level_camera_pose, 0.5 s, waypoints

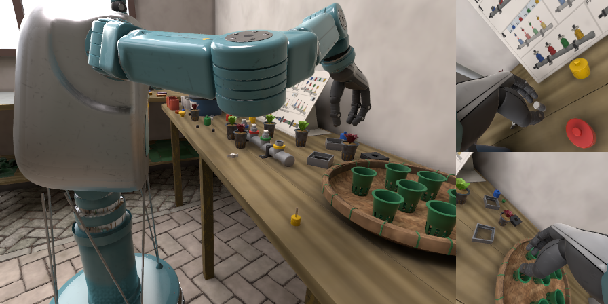R 280 145 628, 0 100 0, 93 0 36, 30, tips 15 24 125, 24 69 125, 6 69 125. L 51 280 1402, -1 100 0, -86 -1 -51, 30, tips 15 -25 124, 24 -69 125, 7 -70 126. Base. Camera 1078, 0 34 94, 100 -1 0
R570536407500600500593500536030t500500500i500500500m500500500 L513570601499600500414499449030t500500500i500500500m500500500 B500500500

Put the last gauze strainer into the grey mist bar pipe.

Rt500500501m500499500 L513572601500600500414500449022t500495500i500505500m500506500
